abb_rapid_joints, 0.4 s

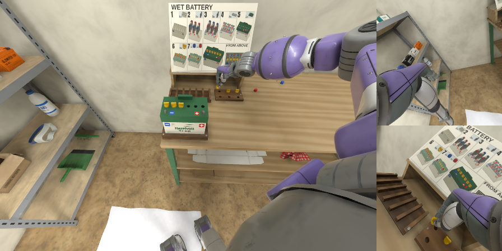R joints 117 67 -129 82 53 -20 57, 575 -456 941, 17 -3 -98, 98 -13 17, 0, tips 15 37 124, 18 53 126, 6 44 64, -10 42 56. L joints 3 54 49 134 69 -98 14, 331 398 1095, 0 0 -100, -100 0 0, 96, tips 15 12 123, 21 -106 124, 4 -106 125, -13 -107 122. Torso joints 487. Base. Head -27 53. Camera 121 -34 1369, 53 -28 -80, -46 -89 0
T_ROB_R: MoveAbsJ [116.6,66.9,-129.2,81.5,52.7,-19.5,57.3], vmax, fine, tool0;
T_ROB_R: g_MoveTo 0.0;
T_ROB_R: Set_thumb [14.8,37.5,124.0];
T_ROB_R: Set_index [17.8,53.1,125.7];
T_ROB_R: Set_middle [6.3,44.1,63.8];
T_ROB_R: Set_ring [-9.8,42.2,56.2];
T_ROB_L: MoveAbsJ [3.4,54.2,49.1,134.1,68.9,-98.4,14.5], vmax, fine, tool0;
T_ROB_L: g_MoveTo 96.0;
T_ROB_L: Set_thumb [15.1,12.0,123.1];
T_ROB_L: Set_index [21.1,-105.7,124.2];
T_ROB_L: Set_middle [4.0,-106.2,125.3];
T_ROB_L: Set_ring [-12.5,-106.9,121.5];
Set_torso [486.5];
Set_base [0.0,0.0,0.0];
Set_head [-27.5,53.4];

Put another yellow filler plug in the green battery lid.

T_ROB_R: MoveAbsJ [123.5,68.6,-134.5,82.6,97.8,-14.7,2.8], vmax, fine, tool0;
T_ROB_R: Set_thumb [16.2,50.7,120.3];
T_ROB_R: Set_index [18.9,40.9,121.0];
T_ROB_R: Set_middle [6.3,44.6,63.3];
T_ROB_L: MoveAbsJ [3.4,54.2,49.2,134.2,68.9,-98.5,14.5], vmax, fine, tool0;
Set_head [-27.4,53.3];
